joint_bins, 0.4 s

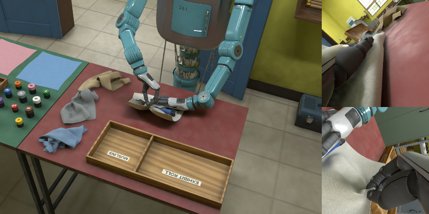R joints 59 10 -43 60 60 -58 -70, 640 -53 885, 44 -3 -90, 6 100 0, 0, tips 14 45 122, 22 56 125, 5 51 122. L joints 47 3 -38 29 101 -57 -103, 529 11 735, 8 -43 -90, -17 89 -43, 30, tips 56 -104 74, 27 -143 97, 5 -153 102. Torso joints 322. Base. Camera 1761 282 2025, -69 -17 -70, -29 95 6

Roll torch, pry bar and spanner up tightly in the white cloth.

128 128 128 128 128 128 128 0 128 128 128 128 128 128 128 128 128 131 125 129 120 129 127 123 79 128 128 128 128 128 128 128 128 128 128 128 128 128
